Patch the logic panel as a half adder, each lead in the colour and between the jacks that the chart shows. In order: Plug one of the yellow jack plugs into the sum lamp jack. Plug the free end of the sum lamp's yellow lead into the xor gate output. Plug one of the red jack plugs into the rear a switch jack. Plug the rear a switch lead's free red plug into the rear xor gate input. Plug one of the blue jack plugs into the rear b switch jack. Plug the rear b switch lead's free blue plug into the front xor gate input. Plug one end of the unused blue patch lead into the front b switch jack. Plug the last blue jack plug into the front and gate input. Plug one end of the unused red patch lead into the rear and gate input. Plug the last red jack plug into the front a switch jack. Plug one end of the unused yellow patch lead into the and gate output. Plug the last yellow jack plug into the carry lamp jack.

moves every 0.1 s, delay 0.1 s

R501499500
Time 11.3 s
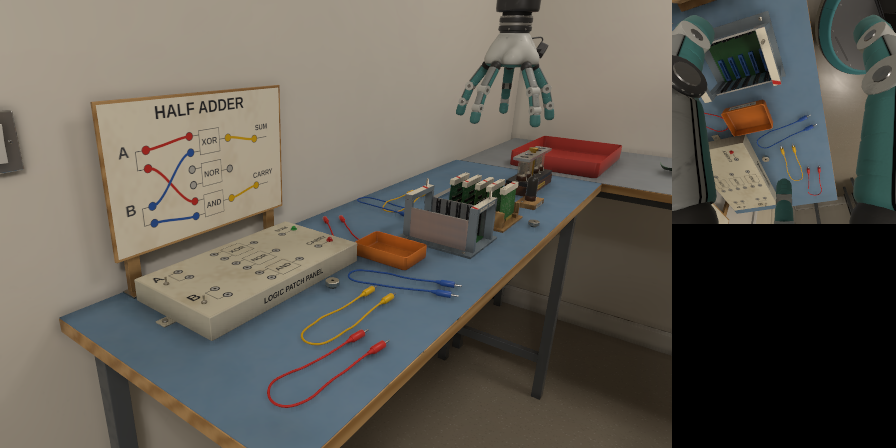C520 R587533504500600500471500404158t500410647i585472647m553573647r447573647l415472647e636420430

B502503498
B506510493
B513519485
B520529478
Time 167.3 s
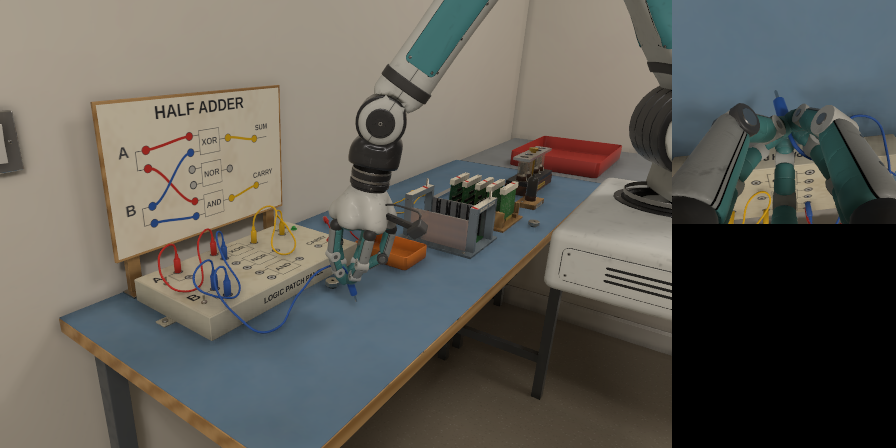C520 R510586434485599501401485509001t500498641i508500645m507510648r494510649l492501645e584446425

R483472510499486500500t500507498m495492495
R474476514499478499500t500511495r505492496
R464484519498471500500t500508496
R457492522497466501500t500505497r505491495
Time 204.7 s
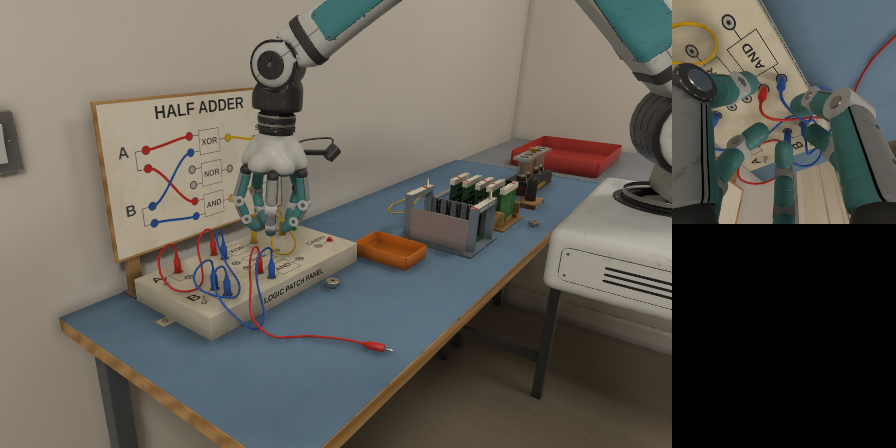C520 R481570444493600499435495424053t500453647i522493646m516523646r483523647l478494646e572453429

R540496463499540502500
R540499464498540502500
R540500465497540503500
R540500465497539503500
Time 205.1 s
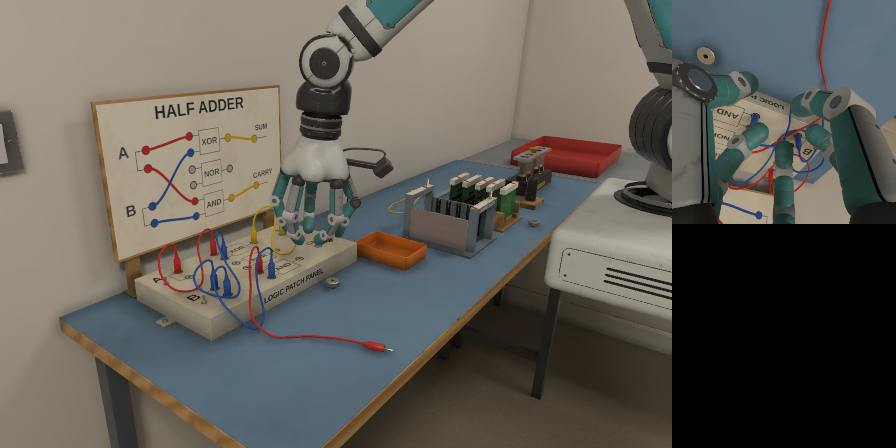C520 R498569429489599503404490473053t500453647i522493646m516523646r483523647l478494646e586445422

R538502466497538503500
R536506467497537503500
R531514472497531502500
R524523479497524502500
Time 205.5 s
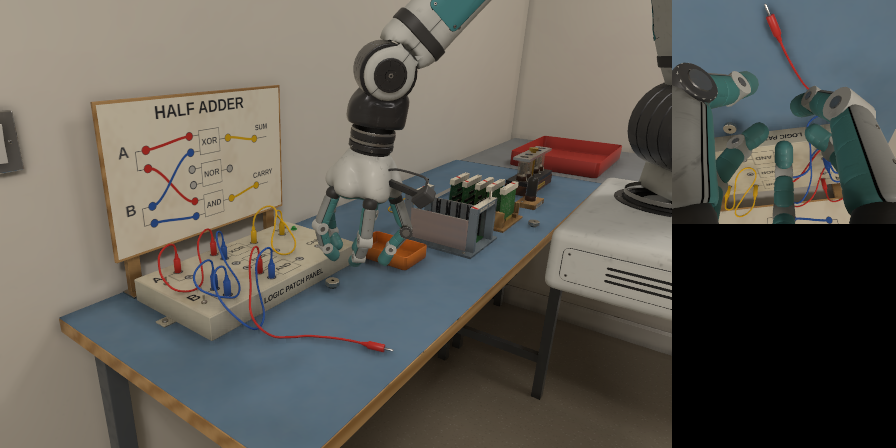C520 R513572415486599506404485525053t500453647i522493646m516523646r483523647l478494646e596441418

R515528487498515501500
R508530495499507501500
R503525499
R501516501
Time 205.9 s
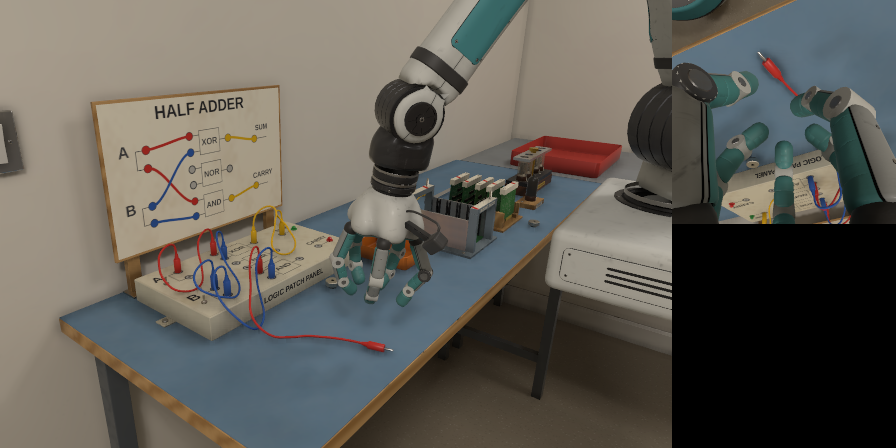C520 R517585412486599506409484538053t500453647i522493646m516523646r483523647l478494646e589443416

R501508501
hold
hold
hold
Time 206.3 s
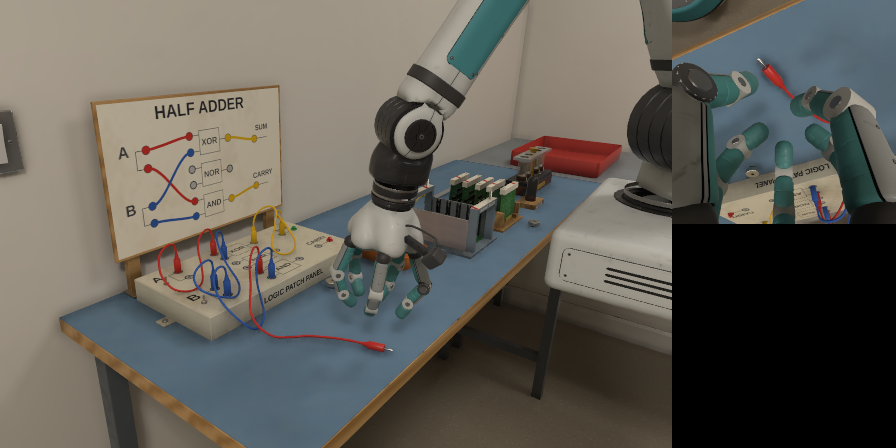C520 R517587412486599506409484538053t500453647i522493646m516523646r483523647l478494646e588444416

R500506500
R499514501
R498524501500499500500
R497530502
